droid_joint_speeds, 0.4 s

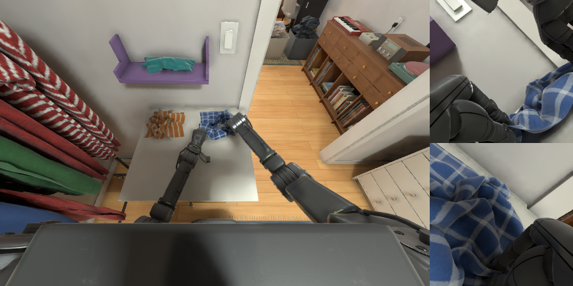R joints 34 8 -39 68 1 -64 47, 614 -82 833, 0 0 -100, 98 -17 0, 0, tips 12 31 105, 18 41 105, 4 40 106, -11 38 102, -24 40 92. L joints 3 -1 -17 82 -24 -5 23, 573 67 849, 67 -18 -72, -69 19 -69, 0, tips 12 -34 106, 17 -44 106, 3 -40 107, -11 -38 102, -23 -40 92. Torso joints 808. Base. Head 0 57. Camera 122 27 1467, 54 -1 -84, 0 -100 2

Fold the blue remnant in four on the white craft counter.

[-0.13, 0.18, 0.01, 0.47, 0.02, -0.09, -0.06, 1.00, 0.000, 0.000, 0.000, 0.000, 0.000, 0.000, 0.000, 0.000, 0.000, 0.000, 0.000, 0.000, 0.000, 0.000, 0.000, 0.00, 0.15, -0.16, 0.31, 0.11, -0.38, 0.05, 1.00, 0.000, 0.000, 0.000, 0.000, 0.000, 0.000, 0.000, 0.000, 0.000, 0.000, 0.000, 0.000, 0.000, 0.000, 0.000, 0.000, 0.000, 0.000, 0.000, 0.00, 0.00]
